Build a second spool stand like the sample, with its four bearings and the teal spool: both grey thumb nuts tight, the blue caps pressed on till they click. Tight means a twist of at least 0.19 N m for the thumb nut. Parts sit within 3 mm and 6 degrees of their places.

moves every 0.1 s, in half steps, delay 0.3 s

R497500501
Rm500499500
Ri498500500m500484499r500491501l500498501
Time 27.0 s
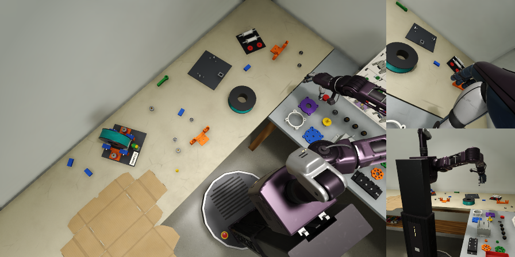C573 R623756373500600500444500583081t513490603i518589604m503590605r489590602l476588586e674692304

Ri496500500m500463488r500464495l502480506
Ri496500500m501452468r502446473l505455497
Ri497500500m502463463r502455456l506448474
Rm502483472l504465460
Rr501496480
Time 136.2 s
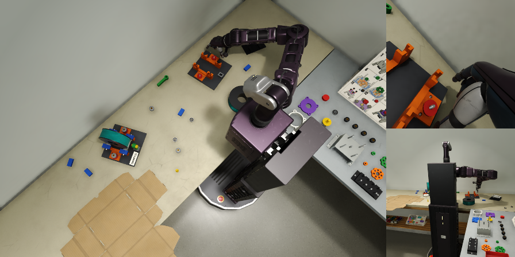C573 R526809453499600498418500557061t512490603i513589604m505537565r491534555l482533550e608744428

R501454498t500513500i500489500
R501454498t500510500i500490500
R499468497t500512500i500490500
Rt500505500i500496500m500500499
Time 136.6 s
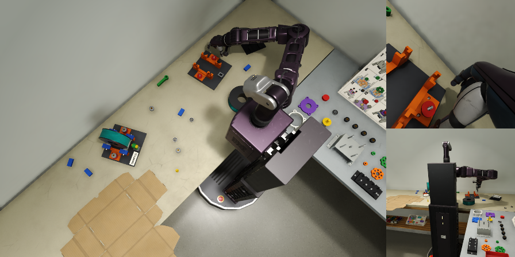C573 R526807453499600499418500557050t512496605i512580606m505537562r491534555l482533550e609743428

Rt500501500i500499500m501500500
Rt500503500i500498500m501500500
Rt500502500i500495500m500499500
Ri500498500m499500500
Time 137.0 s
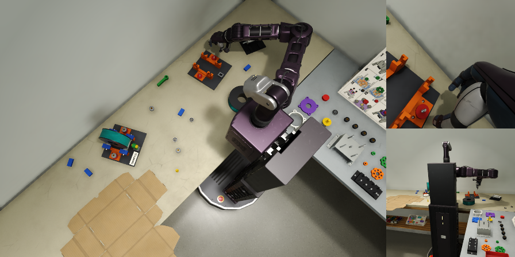C573 R526800453499600499418500557030t512509605i512567606m505537563r491534555l482533550e610741428

Rt500504499i500495499 B499501500
Rt500501500i500501500 B495504498
B488510495
B481516492
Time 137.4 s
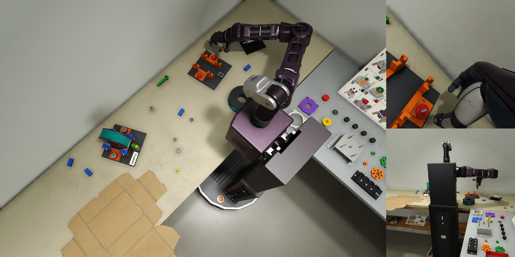C573 R526800453499600498418500557026t512512605i512564606m505536562r491534555l482533550e610741428

B474521489
B468526486
B462531484
B458535482
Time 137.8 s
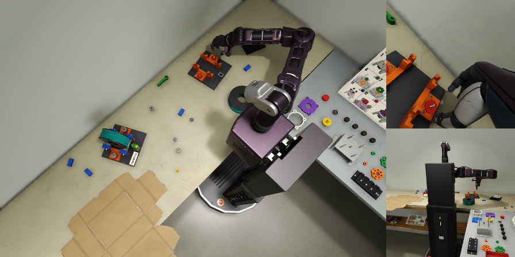C573 R529800447499600498419500558025t512513605i513565606m505537562r491534555l482533550e612741421

B454539480
B450542479
B448544478
B447545477
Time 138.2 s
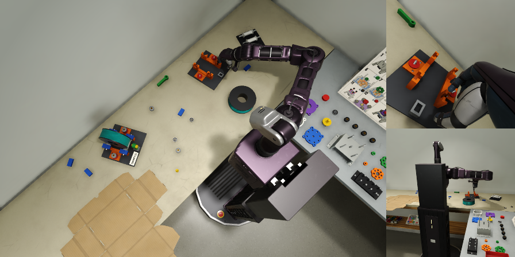C573 R536800429499600498421500562025t512513605i513565606m505537562r491534555l482533550e618741399

B446546477
B447544478
B448543478
B450542478
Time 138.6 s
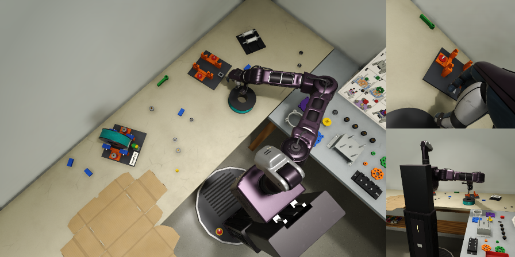C573 R547800398499600499426500567025t512513605i513565606m505537562r491534555l482533550e626741366

R498498499 B454539480
B457536482
B462532484
B468526486
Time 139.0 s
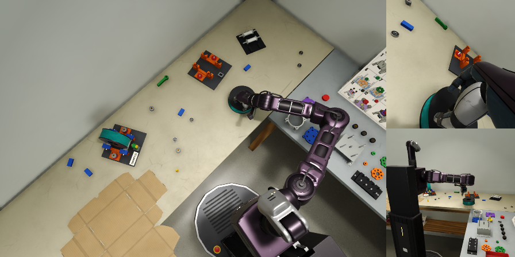C573 R554800370499600499431500572025t512513605i513565606m505537562r491534555l482533550e631741332

B475521489
B481516492
B488510495
B494504498
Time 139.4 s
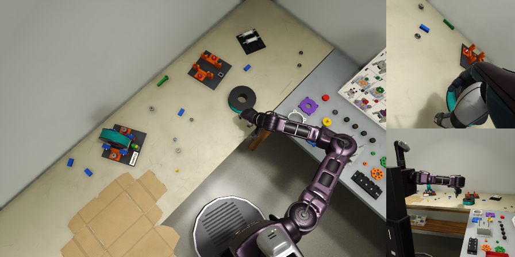C573 R558799350499600499434500575025t512513605i513565606m505537562r491534555l482533550e633741307

hold
hold
hold
hold
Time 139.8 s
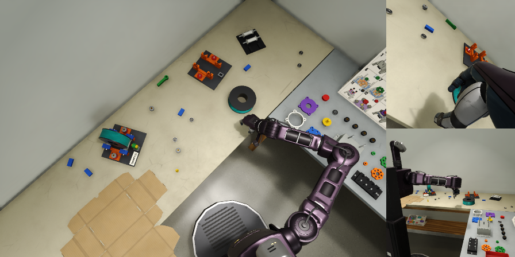C573 R559799344499600499435500576025t512513605i513565606m505537562r491534555l482533550e634741299

hold
hold
hold
R468502491500502500500
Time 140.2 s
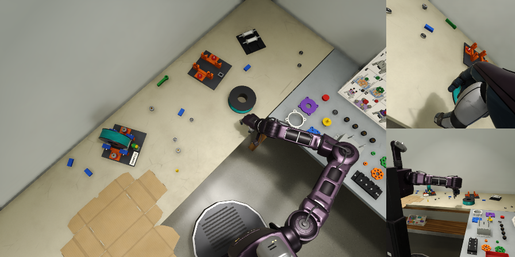C573 R559800345499600499435500576025t512513605i513565606m505537562r491534555l482533550e634741299

R434506480
R403508472501504498500
R393510470501504498500
R388510469500506500500
R391510469502506501500e408522535
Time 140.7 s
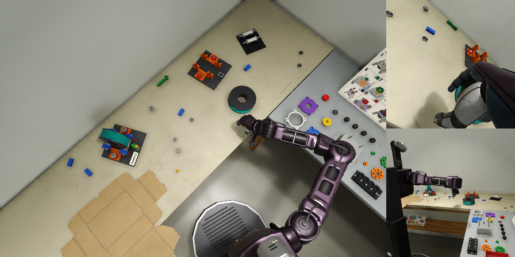C573 R553800343499600499436500577025t512513605i513565606m505537562r491534555l482533550e630743301

R389510468
R388510467501504498500
R388510467501506498500
R389510468
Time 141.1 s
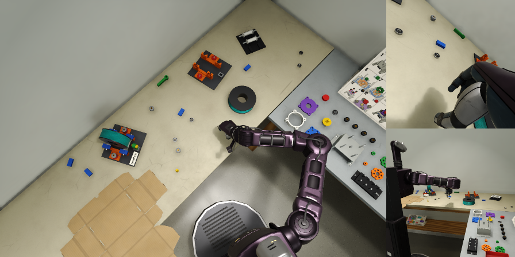C573 R531803337499600499439500579025t512513605i513565606m505537562r491534555l482533550e612748310

R391510469502504501500e393516499
R394510468502506501500e393512492
R404508471e402510486
R413508472500504500500e412510480
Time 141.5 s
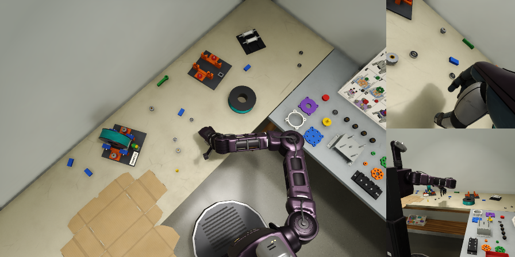C573 R508805331500600499441501581025t512513605i513565606m505537562r491534555l482533550e590753313

R428506479
R443504481503502499500
R467502488
hold
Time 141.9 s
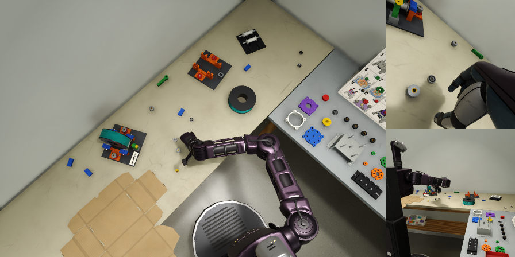C573 R487807325500600499444501583025t512513605i513565606m505537562r491534555l482533550e569755310

hold
R501498498
hold
R498510496
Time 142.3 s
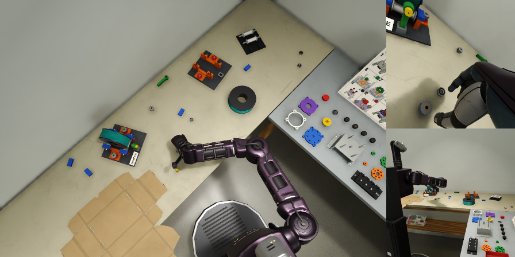C573 R480808323501600500445500583025t512513605i513565606m505537562r491534555l482533550e560756307

R497534493499500502500
R496550492
R497554493
R499548494
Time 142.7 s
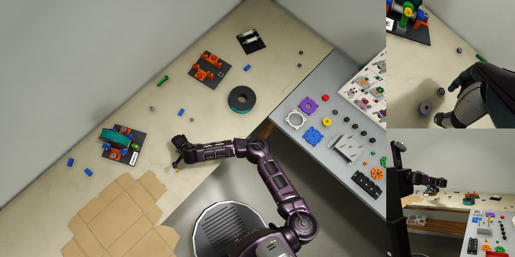C573 R480809323500600500445500583025t512513605i513565606m505537562r491534555l482533550e560757307

R499540494
R498528496e494508494
hold
hold
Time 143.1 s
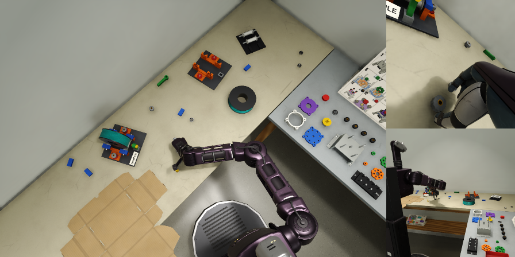C573 R479818322500600500445500583025t512513605i513565606m505537562r491534555l482533550e560763304

hold
R501498498
hold
R501498498
hold
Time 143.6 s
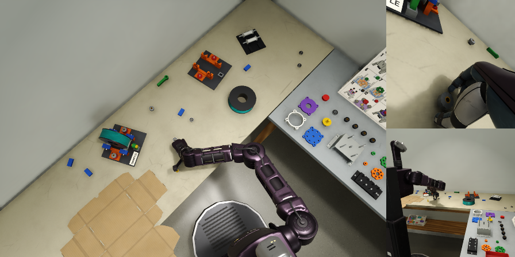C573 R479823322500600500445500583025t512513605i513565606m505537562r491534555l482533550e559764304

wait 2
Rt500505500i500494500
hold
Rt500505500i500494500
Rt500505500i500494500
Rt500504500i500494500
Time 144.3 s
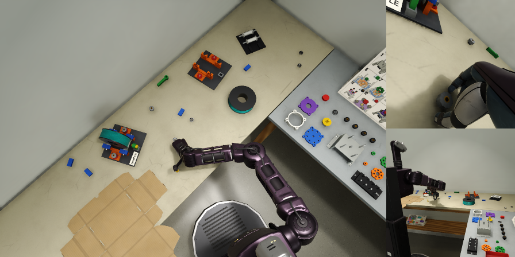C573 R479823322500600500445500583022t512515605i513563606m505537562r491534555l482533550e559764304

Rt500504500i500493500
Rt500505500i500493500
Rt500502499i500497499
Rt500507498i501492497m500500499r500500499
